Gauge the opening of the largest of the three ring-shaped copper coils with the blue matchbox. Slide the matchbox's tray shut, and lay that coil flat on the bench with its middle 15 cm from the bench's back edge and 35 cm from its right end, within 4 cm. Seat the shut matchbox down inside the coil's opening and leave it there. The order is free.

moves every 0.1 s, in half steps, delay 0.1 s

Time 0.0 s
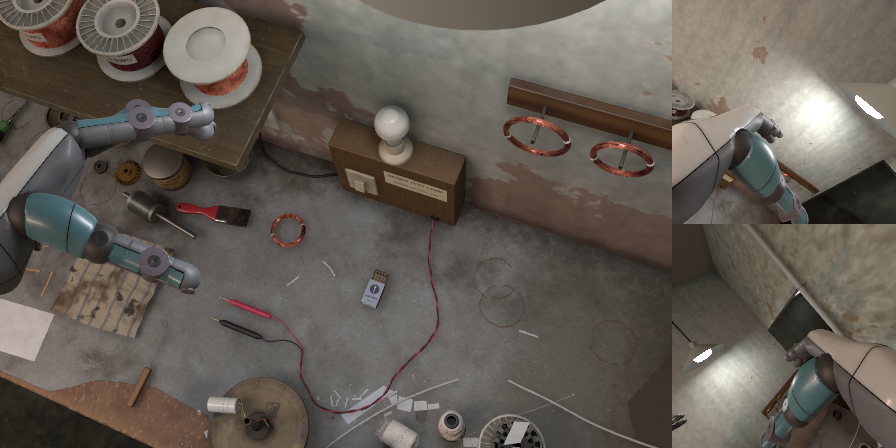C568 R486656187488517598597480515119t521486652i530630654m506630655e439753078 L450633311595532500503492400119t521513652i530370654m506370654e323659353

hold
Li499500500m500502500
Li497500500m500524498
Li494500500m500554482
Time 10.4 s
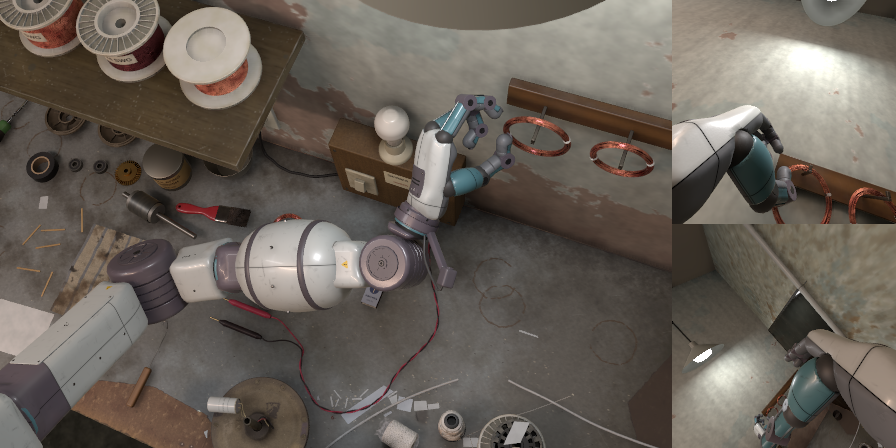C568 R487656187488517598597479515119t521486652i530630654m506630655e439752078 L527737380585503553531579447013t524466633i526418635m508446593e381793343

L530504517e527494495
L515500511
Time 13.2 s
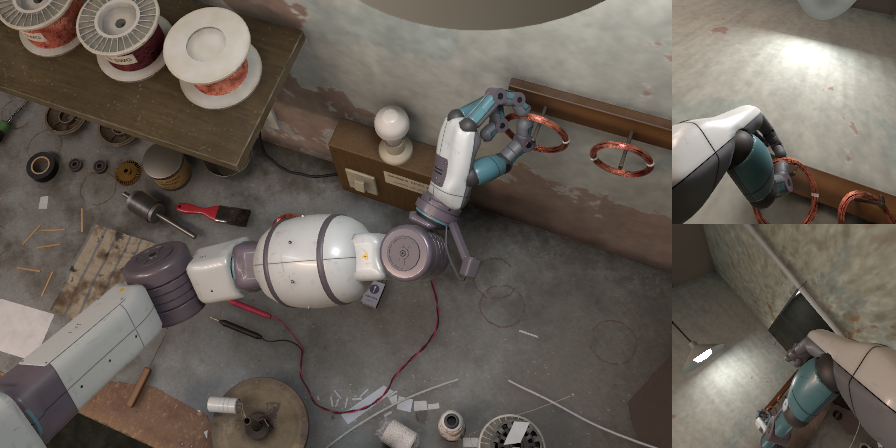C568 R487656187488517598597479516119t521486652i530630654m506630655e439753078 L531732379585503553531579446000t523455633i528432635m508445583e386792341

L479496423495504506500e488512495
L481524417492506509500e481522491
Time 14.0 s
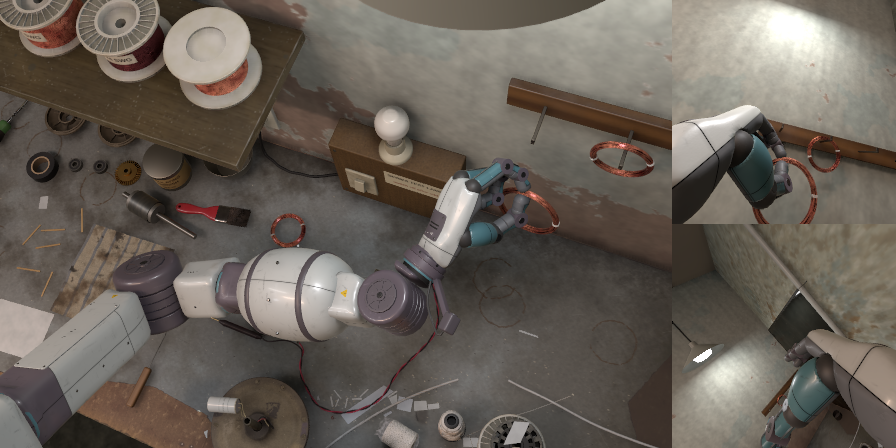C568 R487656187488517598597479515119t521486652i530630654m506630655e439753078 L533760360588531535504570428000t523456633i528432635m508444579e377798340

L522600488478518526500e483492512
L524602489477518525500e489488515
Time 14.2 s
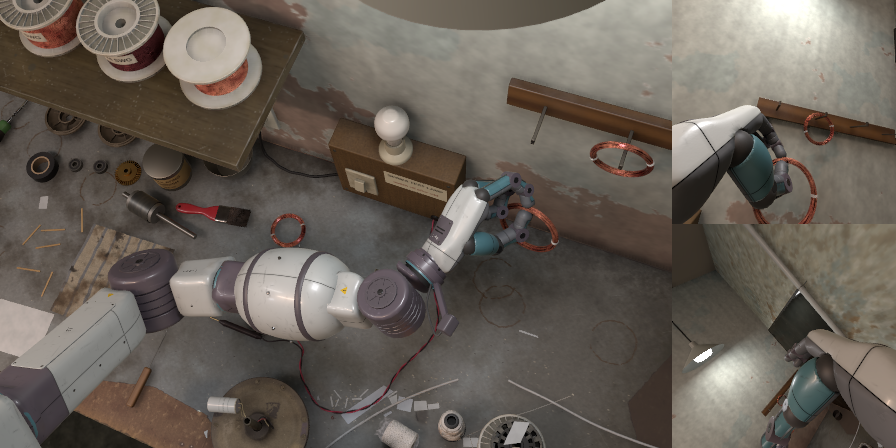C568 R486656187488517598597479515119t521486652i530630654m506630655e439752078 L535771358587542526493564423000t523456633i528432635m508444579e376797341

L522604491477518525500e492484517
L522598491478520526500e498480517
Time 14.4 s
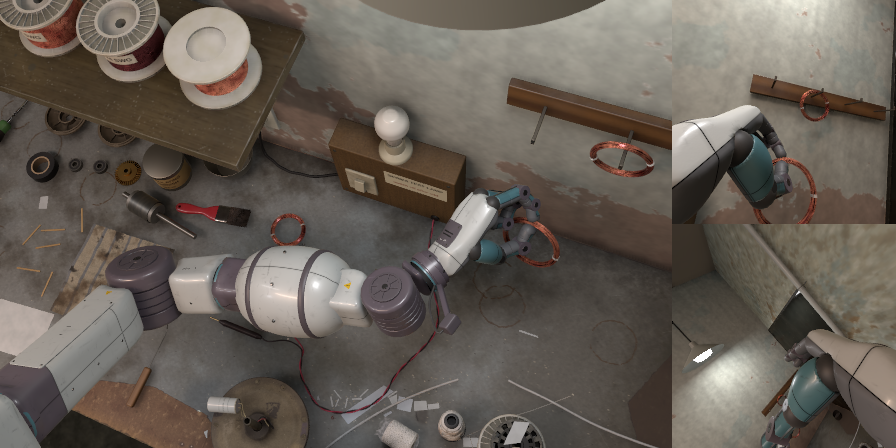C568 R487656187488517598597480515119t521486652i530630654m506630655e439753078 L537783357584551517482556419000t523456633i528433635m508444579e375796342

L522594491477518528500e503476517
L522594491475518526500e511474518
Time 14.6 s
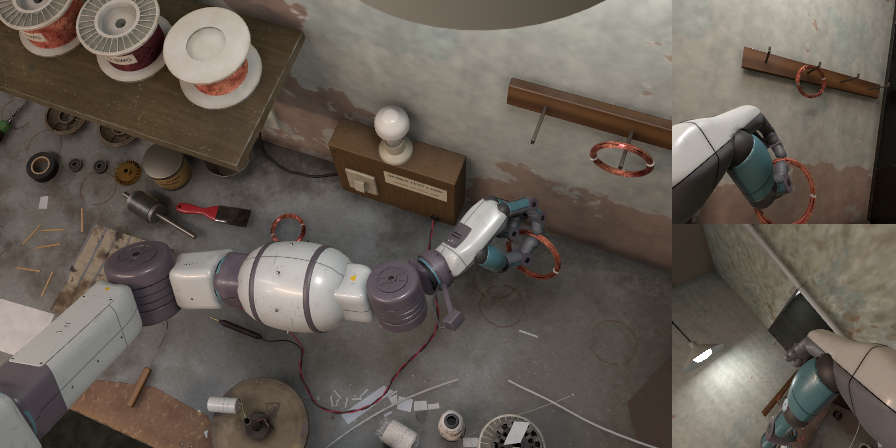C568 R486656187488517598597479515119t521486652i530630654m506630655e439752078 L540793355580560507472547416000t523456633i528433635m508444579e376794344

L522594491475518526500e515472516
L524596492477518528500e523472513
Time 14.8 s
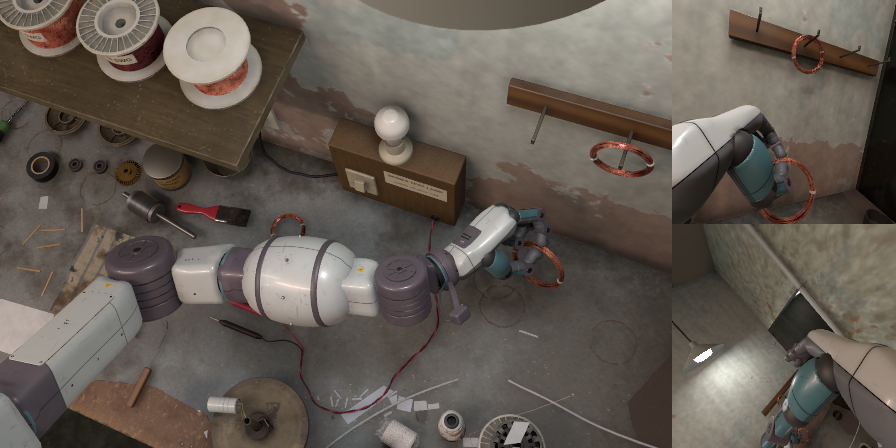C568 R486656187488517598597480515119t521486652i530630654m506630655e439753078 L542804354574567496463537415000t524455633i528433635m508444579e377792345

L525592493477518528500e532470510
L525596493477518528500e536472506
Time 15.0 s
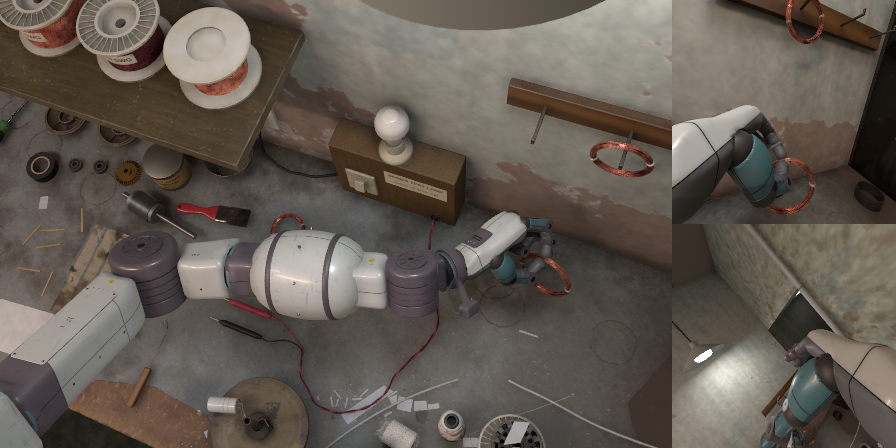C568 R486656187488517598597479515119t521486652i530630654m506630655e439753078 L544815352567573486454525415000t524455633i528433635m508444579e380789346

L525594493478516526500
L524594495481516523500
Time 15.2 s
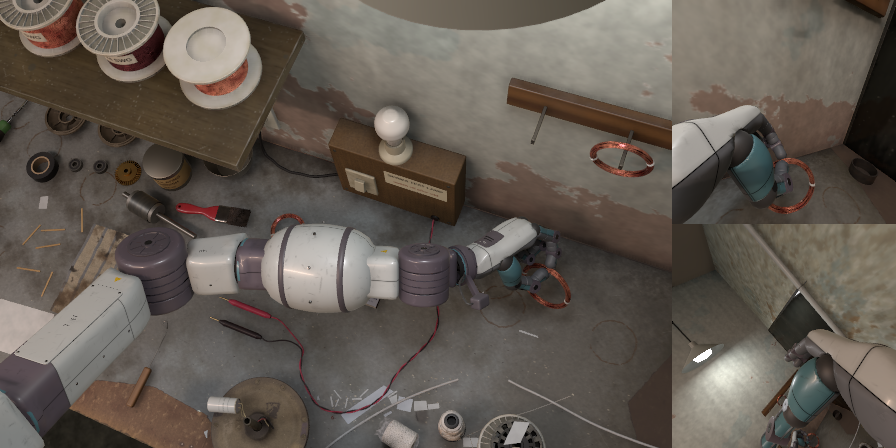C568 R486656187488517598597479515119t521486652i530630654m506630655e439752078 L547825351559577476447514416000t524455633i528433635m508444579e385787346

L521588501484512518500
L519576506489508512500
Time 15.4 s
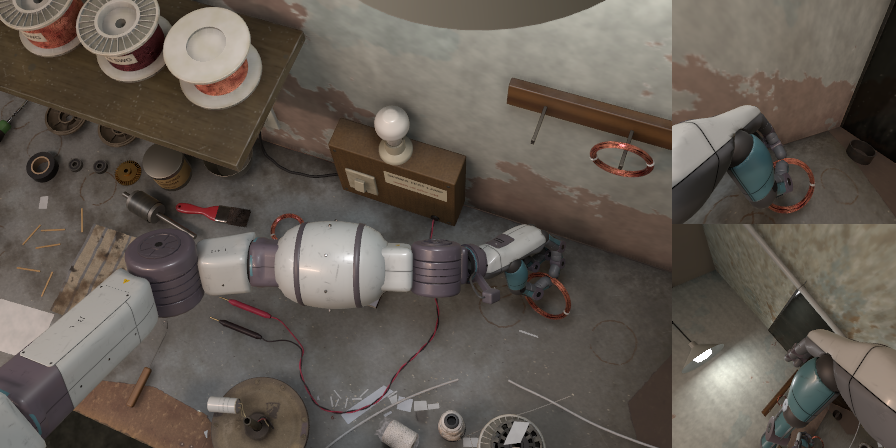C568 R487656187488517598597480515119t521486652i530630654m506630655e439753078 L549835350552579468442505418000t524455633i528433635m508444579e389787344

L515568511493504507500
L510560512497502506500
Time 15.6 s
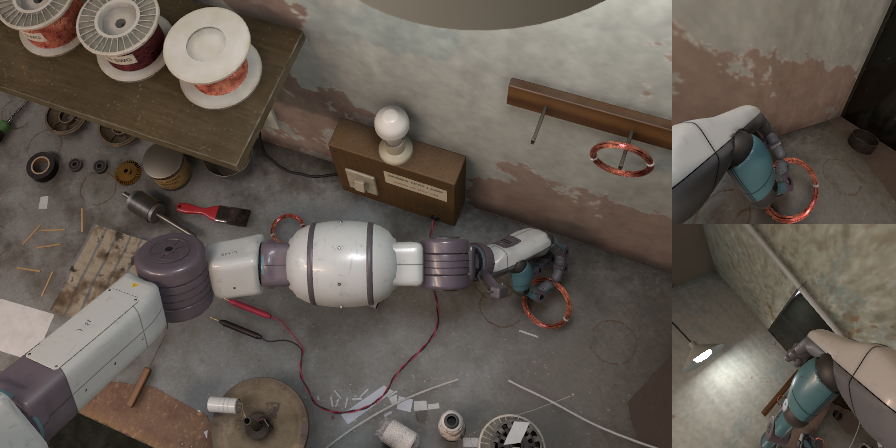C568 R487656187488517598597479515119t521486652i530630654m506630655e439753078 L550842351549580465441501420000t525455633i528433635m508444579e393787341

L509552511e522504485
L509540508
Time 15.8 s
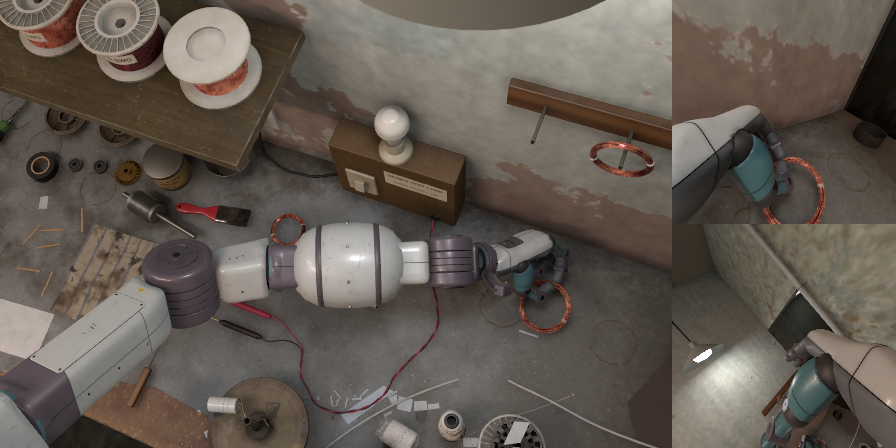C568 R486656187488517598597479515119t521486652i530630654m506630655e439753078 L551848352548580464440500420000t525455633i527433635m508444579e395788340

L504522507
hold
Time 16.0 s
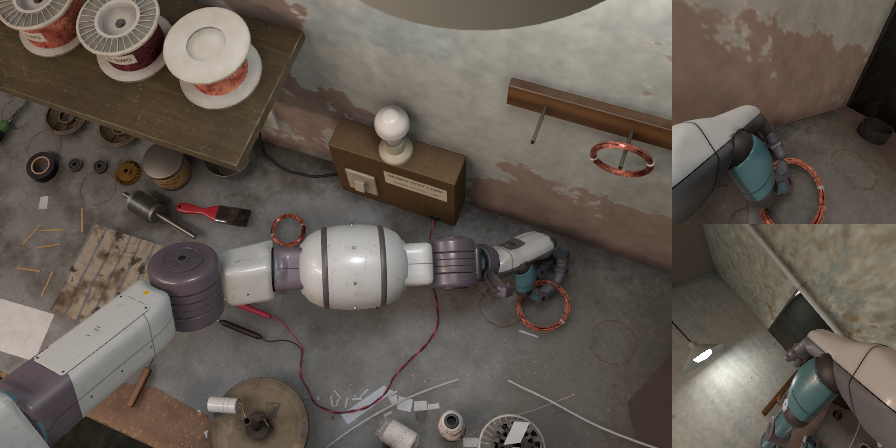C568 R487656187488517598597479515119t521486652i530630654m506630655e439753078 L552851353548580464440500420000t525455633i527432635m508444579e396788339

L500498500
hold
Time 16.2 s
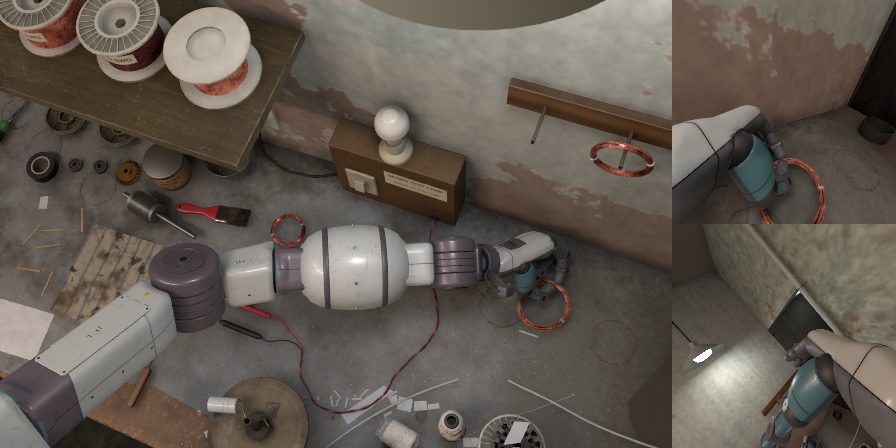C568 R486656187488517598597479515119t521486652i530630654m506630655e439753078 L552851353548580464440500420000t525455633i527432635m508444579e397788339

hold
hold
L500502500
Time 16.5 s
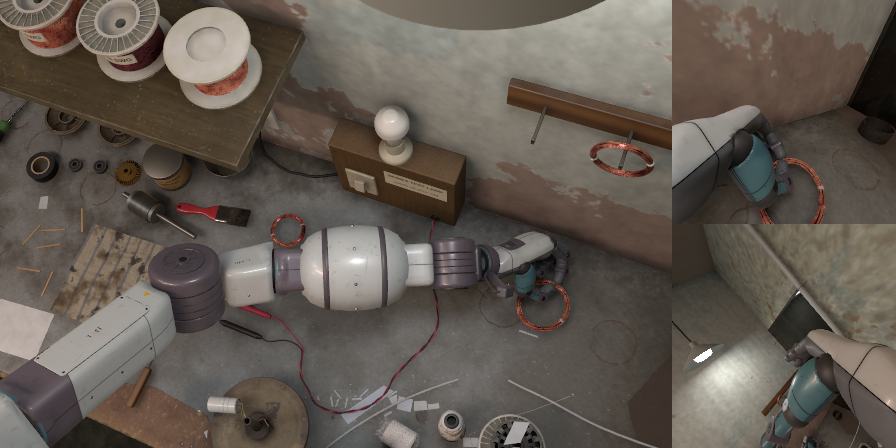C568 R487656187488517598597479515119t521486652i530630654m506630655e439753078 L552851353548580465440500420000t525455633i527432635m508444579e397788339

L500506500
L500510500
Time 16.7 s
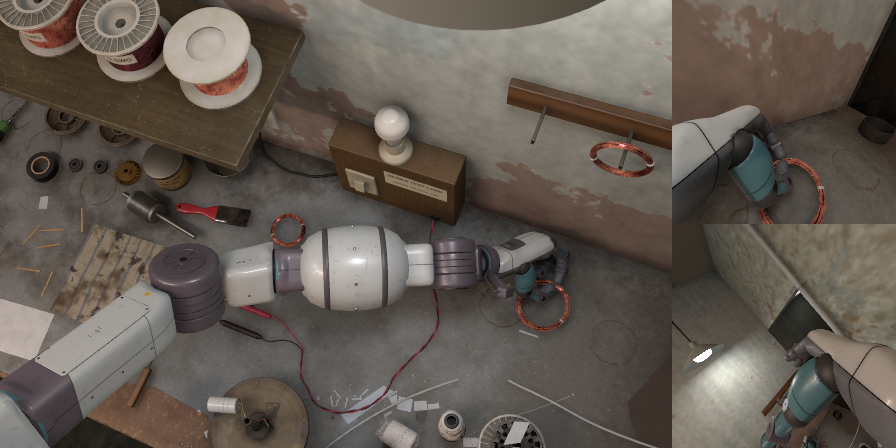C568 R486656187488517598597479515119t521486652i530630654m506630655e439753078 L552851353548580465440500420000t525455633i527432635m508444579e397789338

L500512500
L500512500
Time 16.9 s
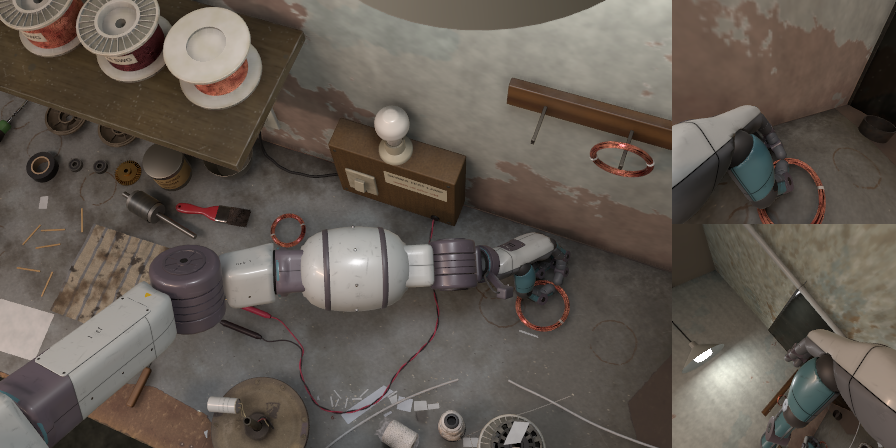C568 R486656187488517598597479515119t521486652i530630654m506630655e439753078 L552853353548580465440500420000t525455633i527432635m508444579e397789338

L500512500
L500512500
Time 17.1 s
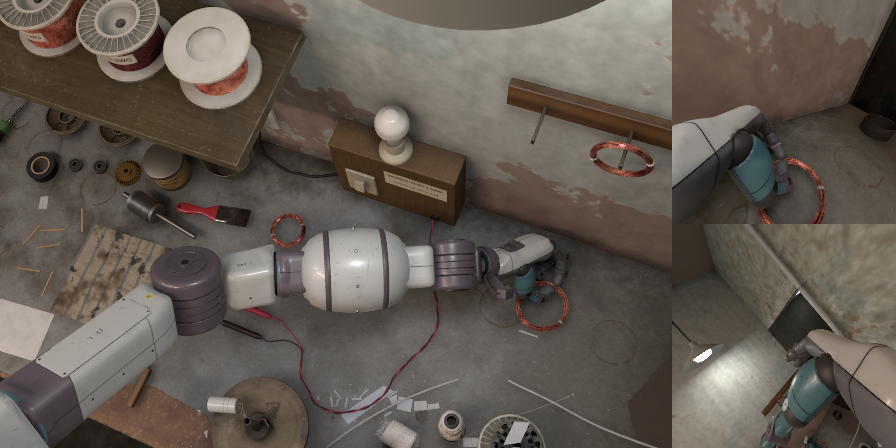C568 R487656187488517598597479515119t521486652i530630654m506630655e439753078 L552854353548580465440500420000t525455633i527432635m508444579e397789338

L500500500
hold
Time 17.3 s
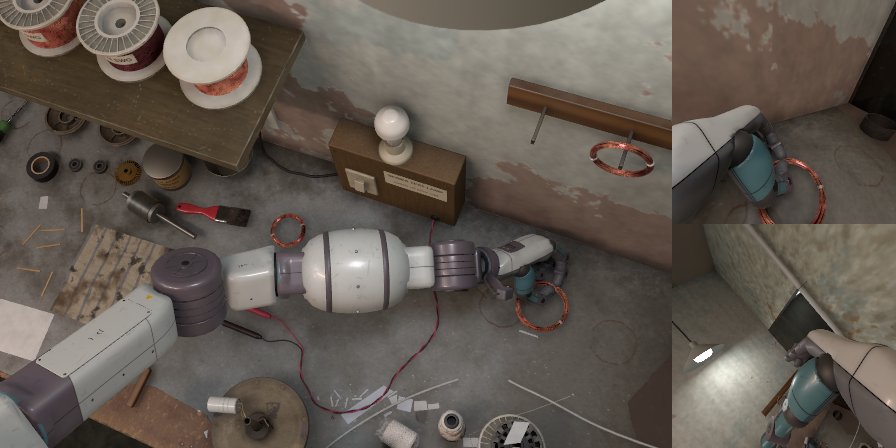C568 R486656187488517598597479515119t521486652i530630654m506630655e439753078 L552854353548580465440500420000t525455633i527432635m508444579e397789337

hold
hold
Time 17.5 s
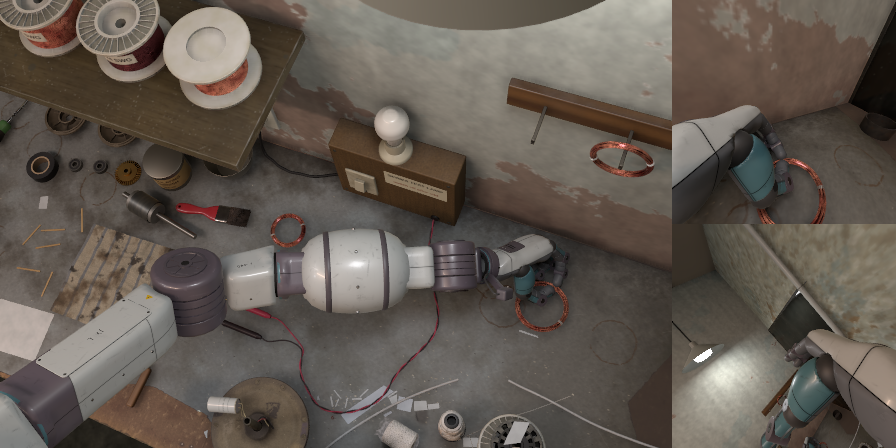C568 R486656187488517598597479515119t521486652i530630654m506630655e439753078 L552854353548580465440500420000t525455633i527432635m508444579e397790337

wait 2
Lt501494497
Lt501497499i501504498
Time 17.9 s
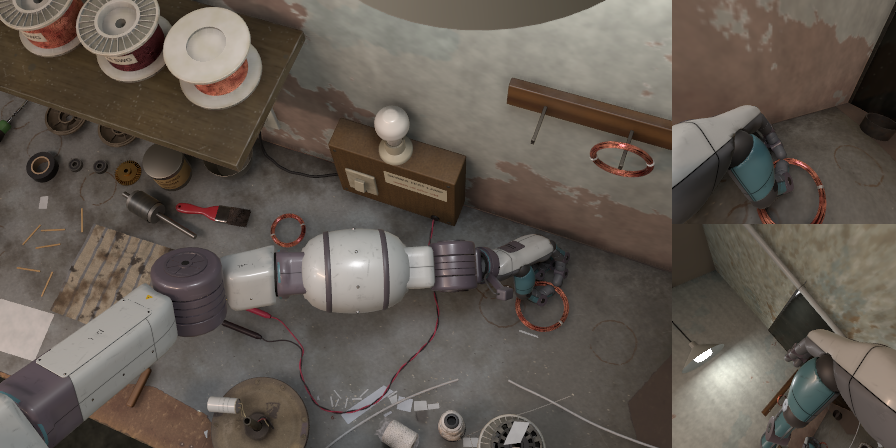C568 R486656187488517598597479515119t521486652i530630654m506630655e439753078 L552854353548580465440500420000t525455633i527432636m508444579e397789337

L499498501t500501500i500499500
hold
L500496500t500501500
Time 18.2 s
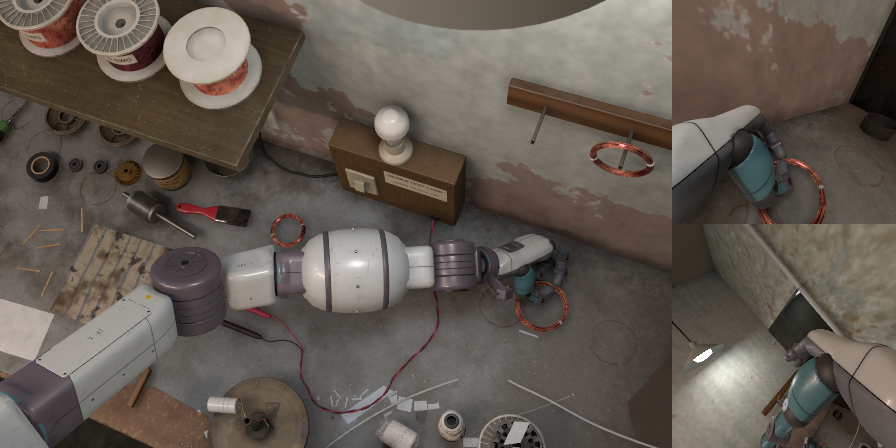C568 R486656187488517598597479515119t521486652i530630654m506630655e439753078 L552854353548580465440500420000t525456633i528432636m508444579e397789337

L501496499t500501500i500499500
L500492500t500502500i500498500
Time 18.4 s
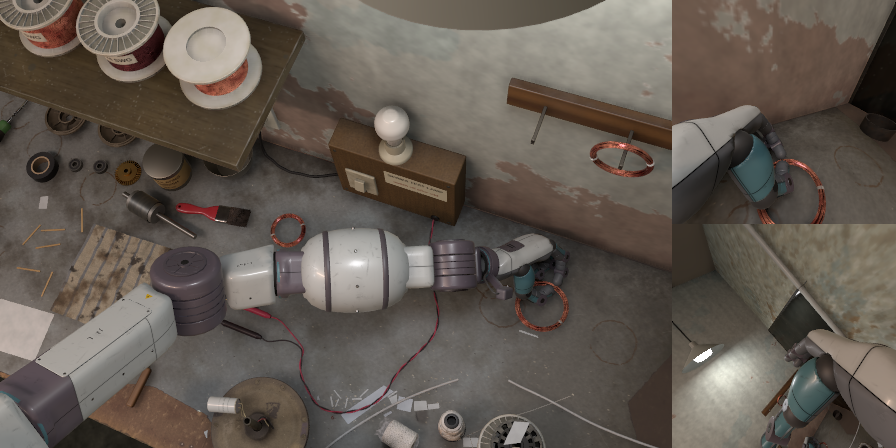C568 R486656187488517598597479515119t521486652i530630654m506630655e439753078 L552853353548580465440500420000t525456633i527431636m508444579e397789337

L500478500t500506500i499493500m500501503
L500460500t499509501i498489500m500501508
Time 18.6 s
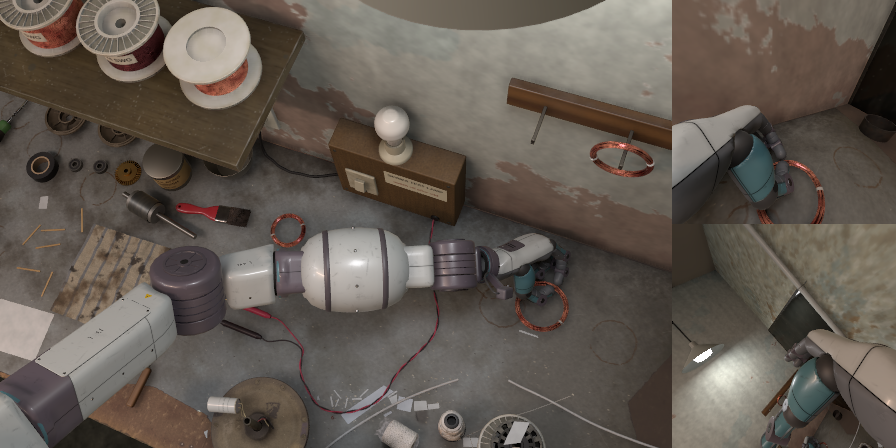C568 R487656187488517598597479515119t521486652i530630654m506630655e439753078 L552851353548580465440500420001t525458633i527429636m508445579e396789338

L496438499501500499500t499511502i498488500m500502509
L487424496503500497500t500511502i499488500m500501509
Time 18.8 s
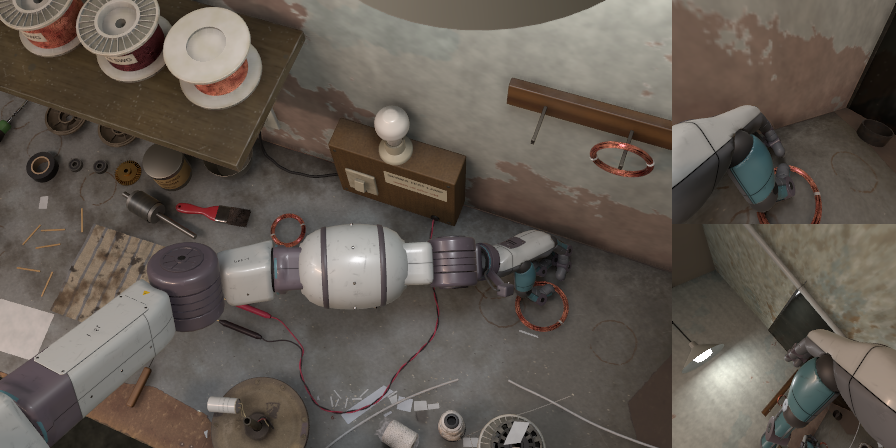C568 R487656187488517598597479516119t521486652i530630654m506630655e439753078 L552845353548580465441501420011t524465634i526421636m508446585e395787340

L460426493508498497500t500511501i499489500m500500506
L433440487513496495500t499511504i498489501m500499504e421486547
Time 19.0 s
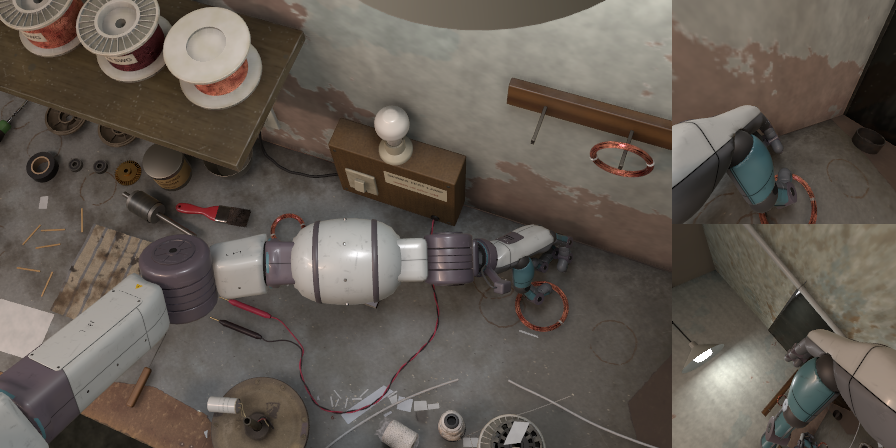C568 R487656187488517598597479516119t521486652i530630654m506630655e439753078 L550839353549580466441502419018t524470635i526416636m508447589e393786342

L409468481515494492500t496512510i497489507m500499503e401496545
L397488478519492491500t496511514i497492510e394508532
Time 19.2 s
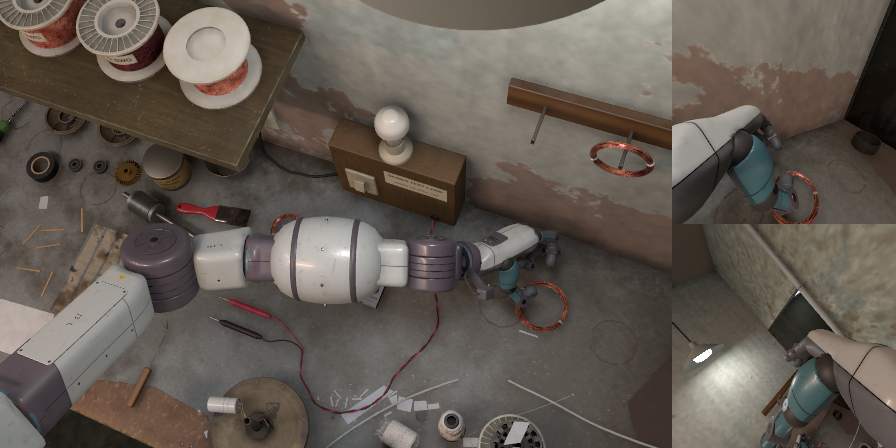C568 R486656187488517598597479516119t521486652i530630654m506630655e439753078 L539832351553581474444510418032t523478639i524407638m508446592e380785349

L393502477522492488500t498509513i497489516e392516522
L396502480522492488500t502510509i498490512e396514515
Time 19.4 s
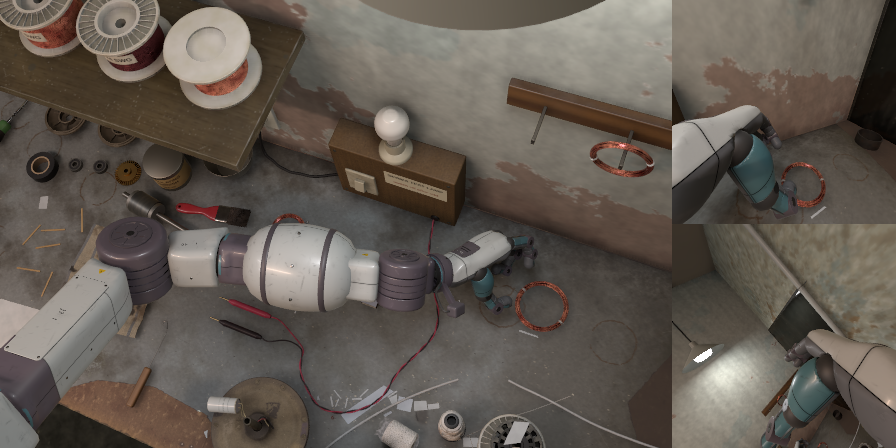C568 R486656187488517598597479516119t521486652i530630654m506630655e439753078 L531832350555581480446517417040t521484647i522402644m508446593e374786350

L393504483521490489500t503510505i500493507e399510512
L394502491515490490500t502507502i501494502
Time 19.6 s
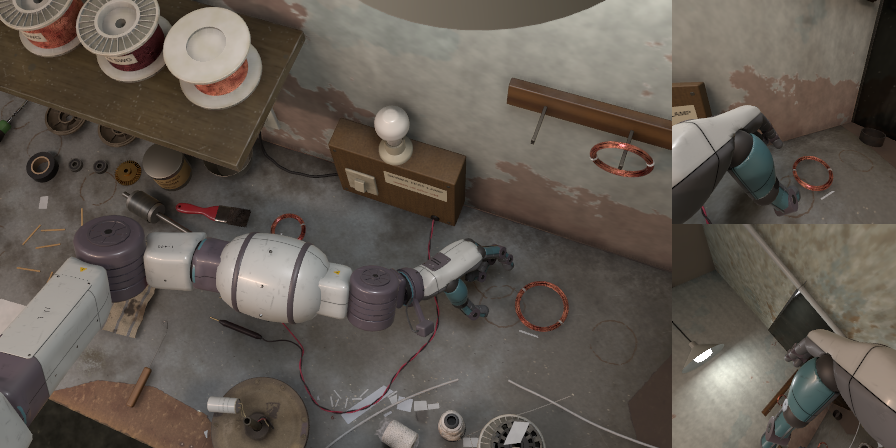C568 R487656187488517598597479516119t521486652i530630654m506630655e439753078 L520832348559580489450526418050t522490652i521394653m508446593e363787352

L391504500505490491500
L396502507497492494500e404476515
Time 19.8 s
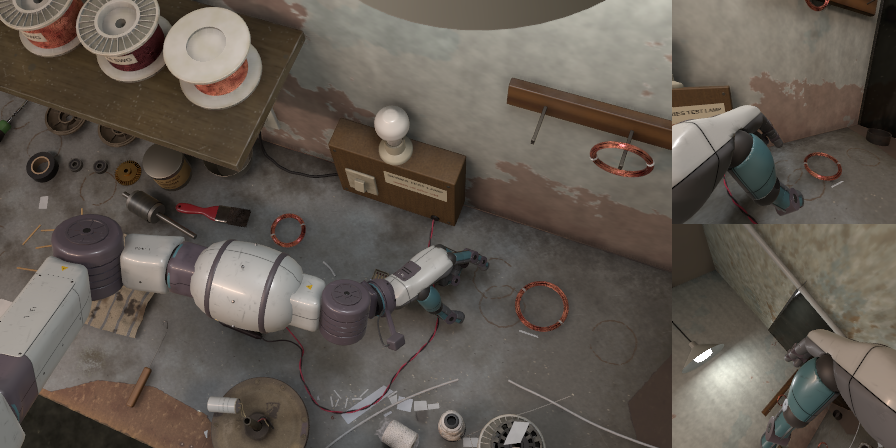C568 R486656187488517598597479516119t521486652i530630654m506630655e440753078 L506832348564577495455532417056t523494654i522391655m508446593e347788354

L401502515487492499500t498500500e416448529
L410502520480492498500e423444527
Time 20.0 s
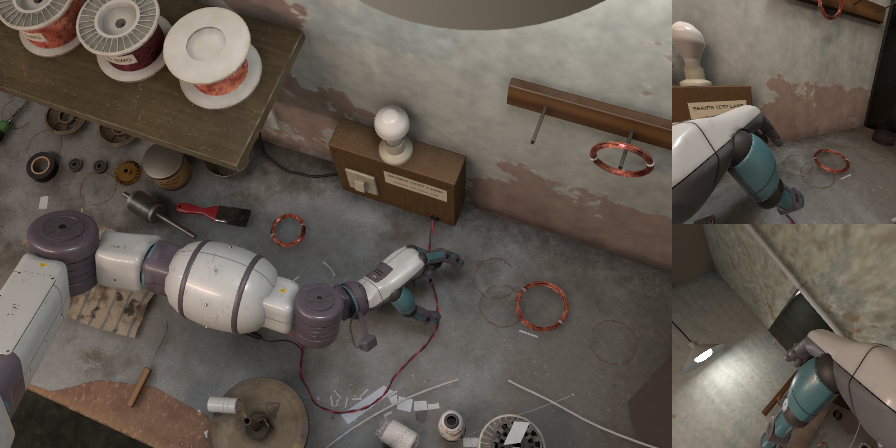C568 R486655187488517598597479516119t521486652i530630654m506630655e439752078 L495831349565576494458530414057t523495653i522390655m508446593e338783356

L412506522476492499500e409482500
L412502527473492500500e396520471
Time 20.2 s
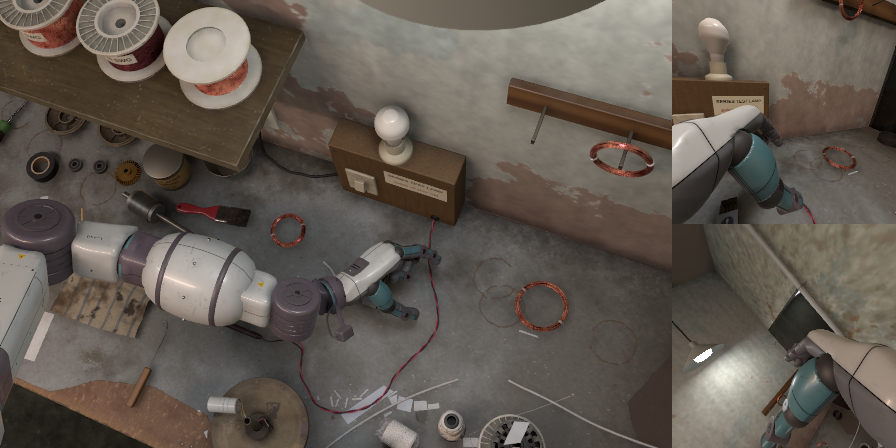C568 R486656187488517598597480516119t521486652i530630654m506630655e439753078 L488832351566575491460525412057t522495654i522390655m508445593e334780358

L406504533472492501500e390526460
L402508538473492500500e396502468
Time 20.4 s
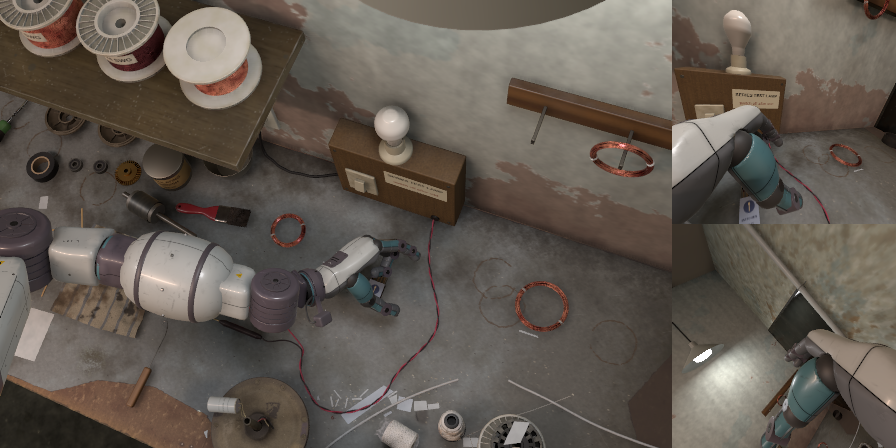C568 R487656187488517598597480516119t521486652i530630654m506630655e439753078 L476832354566574484463513408057t521495654i522390655m508445593e317783353

L412522533479492499500e414488478
L436546525483494501500
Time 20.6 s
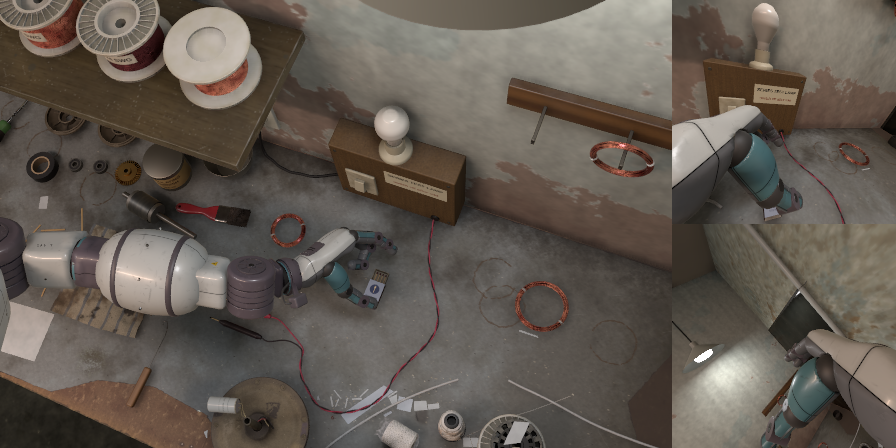C568 R486656187488517598597479516119t521486652i530630654m506630655e439753078 L467833358567572480466505406057t521495654i522390655m508445593e307781351

L465556514489496500500
L486550506
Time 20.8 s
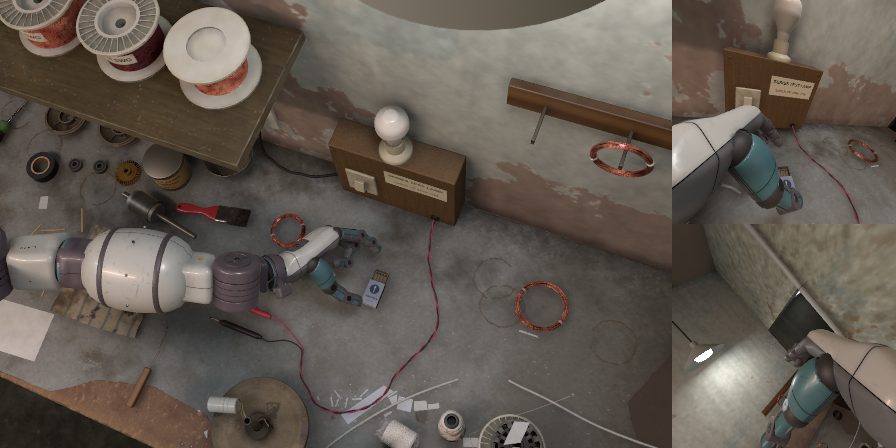C568 R486656187488517598597479515119t521486652i530630654m506630655e439753078 L462839359567571477467501406057t521495654i522390655m508445593e304782348

L496536502
L499518501500500500500
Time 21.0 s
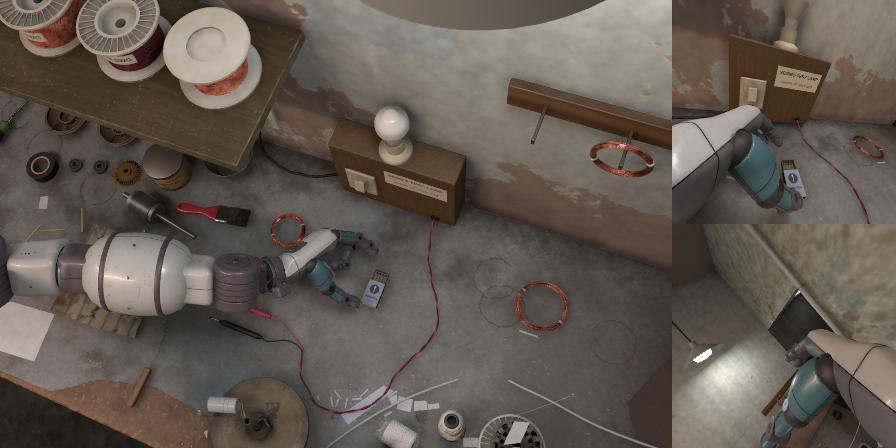C568 R487656187488517598597479516119t521486652i530630654m506630655e439753078 L462843359567571477467500406057t521495654i522390655m508445593e303785346

hold
hold
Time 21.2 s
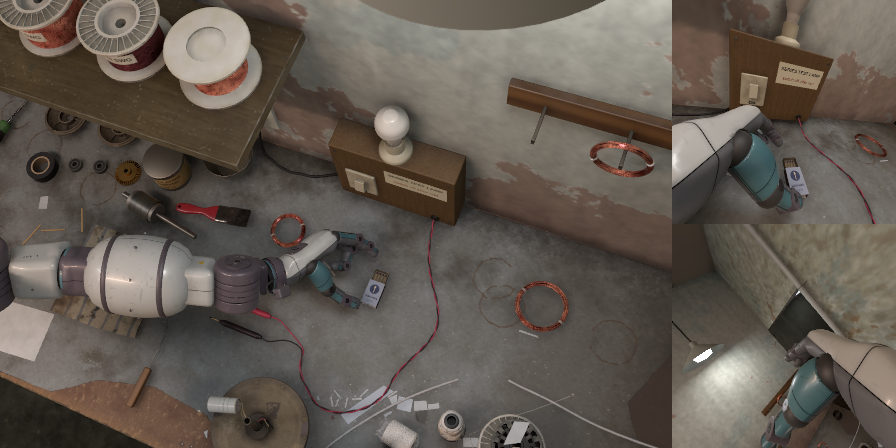C568 R486656187488517598597479516119t521486652i530630654m506630655e439753078 L461844360567570477467500405057t521495654i522390655m508445593e303785346

hold
Lt500501500i500499500
Lt500504500i499494500
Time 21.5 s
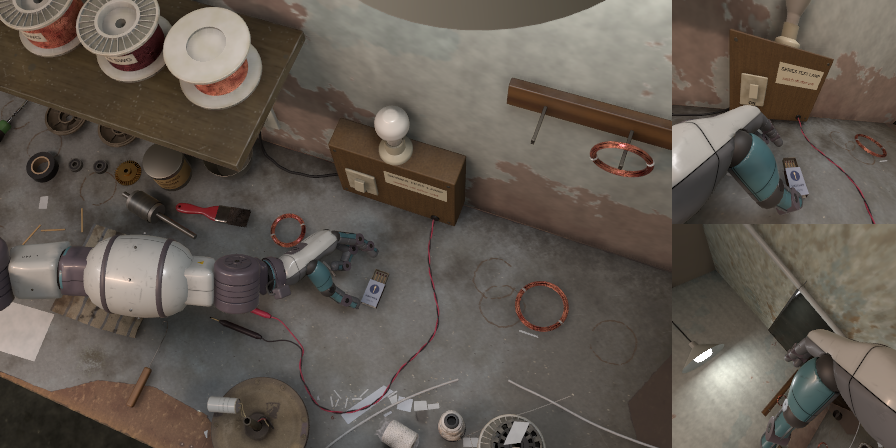C568 R486656187488517598597479515119t521486652i530630654m506630655e439753078 L462844360567570477467500405057t521495654i522390655m508445593e303785346

Lt500511500i500488500
Lt500516499i500484499
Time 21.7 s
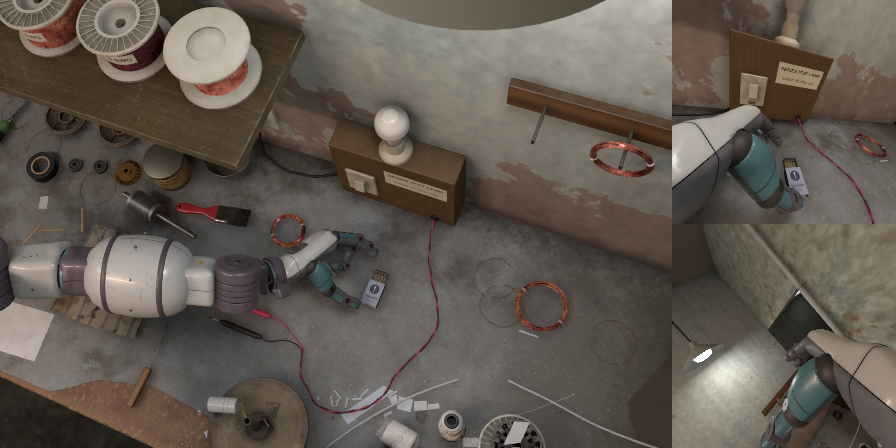C568 R487656187488517598597479515119t521486652i530630654m506630655e439753078 L462844360567570477467500405061t521497654i521386655m508445593e303785346

Lt500515498
Li500493498
